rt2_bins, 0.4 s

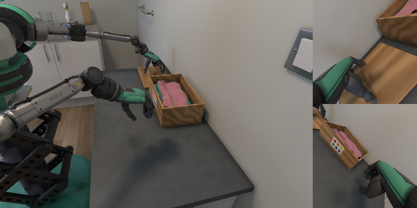R 523 -236 918, 20 -1 -98, 95 24 20, 28, tips 15 26 125, 21 68 125, 4 68 125, -12 69 122, -28 70 110. L 709 320 819, 4 0 -100, -97 25 -4, 96, tips 15 12 123, 24 -103 125, 6 -106 126, -10 -40 72, -21 -38 65. Base. Camera 452 -741 1312, 21 80 -56, 97 -24 2

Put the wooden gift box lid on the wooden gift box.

0 128 128 128 128 128 128 183 128 128 128 128 128 128 128 128 128 128 128 128 128 128 128 128 128 128 128 128 128 26 128 121 130 128 138 129 128 136 128 128 128 124 128 127 126 128 128 128
